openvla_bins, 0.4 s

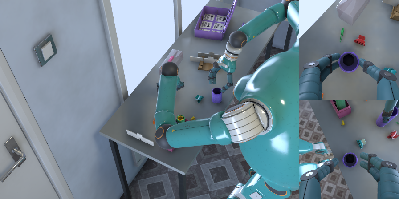R 306 -64 1756, -25 79 56, -56 -59 58, 50, tips 0 -34 146, 12 33 146, -12 33 147. L 96 -49 1825, 6 30 95, 99 -10 -3, 43, tips 0 31 145, 12 -29 146, -12 -29 147. Base. Camera 1396, -9 -66 -75

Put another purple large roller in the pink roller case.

128 128 128 128 128 128 103 128 128 128 128 128 128 128 128 128 128 123 122 128 128 128 49 128 121 126 128 133 127 128 133 127 128 128 128
